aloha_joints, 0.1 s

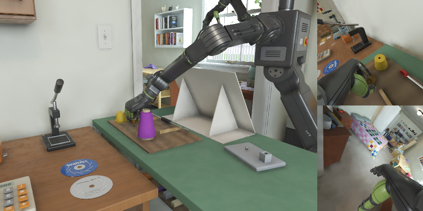R joints 98 30 -52 101 67 -115 58, 484 -127 469, 0 0 -100, 100 0 0, 96, tips 15 -12 123, 21 106 124, 4 106 125, -13 107 122, -28 104 102. L joints 48 80 -82 81 37 -31 105, 459 595 30, 28 -17 -95, -52 -86 0, 11, tips 15 -28 124, 15 -64 125, 7 -44 69, -10 -40 61, -21 -40 56. Torso joints 467. Base. Camera -327 1311 361, 64 -73 -24, -75 -66 -1
[0.833, 1.402, -1.432, 1.420, 0.654, -0.537, 1.838, 0.11, 0.015, -0.028, 0.124, 0.015, -0.064, 0.125, 0.007, -0.044, 0.069, -0.010, -0.040, 0.061, -0.021, -0.040, 0.056, 1.706, 0.516, -0.906, 1.760, 1.173, -2.007, 1.006, 1.00, 0.015, -0.012, 0.123, 0.021, 0.106, 0.124, 0.004, 0.106, 0.125, -0.013, 0.107, 0.122, -0.028, 0.104, 0.102, 0.467, 0.000, 0.000, 0.000]

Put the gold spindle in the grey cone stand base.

[0.858, 1.448, -1.420, 1.466, 0.707, -0.538, 1.755, 0.00, 0.017, -0.048, 0.117, 0.018, -0.045, 0.118, 0.006, -0.044, 0.067, -0.010, -0.040, 0.060, -0.021, -0.040, 0.055, 1.706, 0.517, -0.905, 1.762, 1.174, -2.007, 1.007, 1.00, 0.015, -0.012, 0.123, 0.021, 0.106, 0.124, 0.004, 0.106, 0.125, -0.013, 0.107, 0.122, -0.028, 0.104, 0.102, 0.467, 0.000, 0.000, 0.000]
